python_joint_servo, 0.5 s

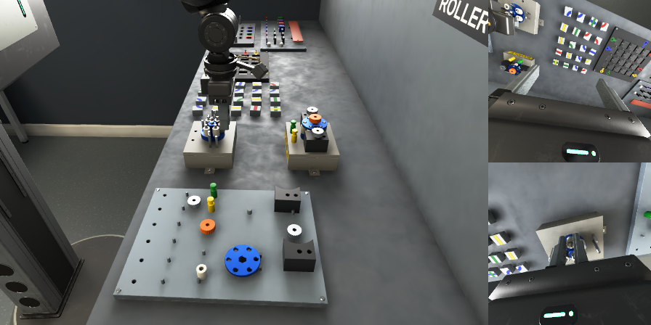R joints 101 -4 -117 79 -65 16 -2, 544 -6 71, 0 0 -100, -9 -100 0, 15. L joints 132 15 -131 76 -74 46 143, 590 229 332, 0 0 -100, 0 100 0, 110. Torso joints 759. Base. Camera 573 -646 449, 2 79 -62, 100 -3 -2
right.servo_j([1.768, -0.072, -2.042, 1.370, -1.131, 0.285, -0.026])
right.gripper.move(0.015)
left.servo_j([2.311, 0.259, -2.281, 1.334, -1.298, 0.799, 2.495])
left.gripper.move(0.110)
torso.move(0.759)
base.move(0.000, 0.000, 0.000)

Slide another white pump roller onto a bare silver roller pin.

right.servo_j([1.769, -0.072, -2.044, 1.370, -1.130, 0.286, -0.035])
right.gripper.move(0.030)
